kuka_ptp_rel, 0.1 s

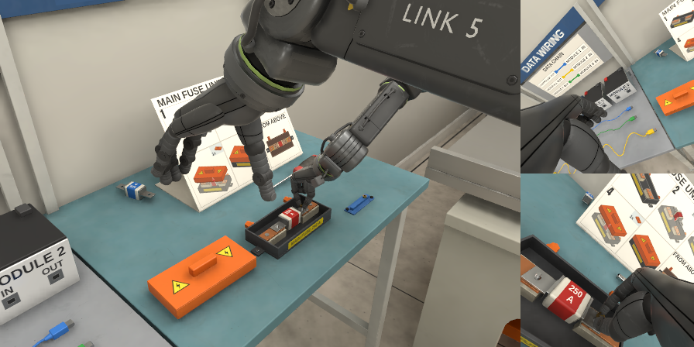R joints 62 33 -102 98 21 -75 106, 505 -122 52, 1 0 -100, 95 -33 1, 0, tips 13 30 104, 13 48 106, 5 38 53, -8 36 47, -18 35 43. L joints 38 111 -23 128 94 -60 33, 399 377 425, 0 0 -100, -100 0 0, 81, tips 13 10 103, 18 -89 104, 3 -90 105, -11 -90 102, -24 -88 86. Torso joints 885. Base. Camera 198 680 648, 40 -76 -51, -89 -46 -1

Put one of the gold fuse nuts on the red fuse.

R: PTP_REL {A1 -0.18, A2 0.00, A3 -0.04, A4 -0.33, A5 -0.17, A6 0.32, A7 0.01}
R: GRIP(0.0)
